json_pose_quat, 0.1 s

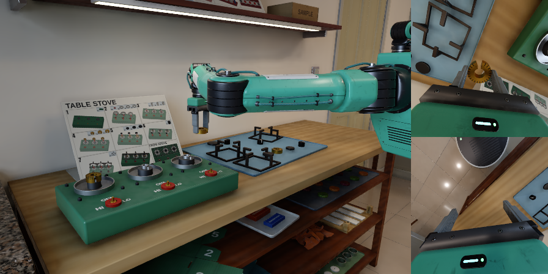R 341 -197 295, 0 0 -100, 28 96 0, 110. L 522 581 134, 0 0 -100, -57 82 0, 54. Base. Camera -522 961 381, 91 -35 -24, -36 -93 0
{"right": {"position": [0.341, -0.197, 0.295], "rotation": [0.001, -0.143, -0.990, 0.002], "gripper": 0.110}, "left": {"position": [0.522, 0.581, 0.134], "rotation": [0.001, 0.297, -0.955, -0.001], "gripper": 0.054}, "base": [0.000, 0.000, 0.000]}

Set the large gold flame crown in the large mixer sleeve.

{"right": {"position": [0.341, -0.198, 0.295]}, "left": {"position": [0.473, 0.612, 0.135], "rotation": [0.002, 0.225, -0.974, -0.001], "gripper": 0.044}}
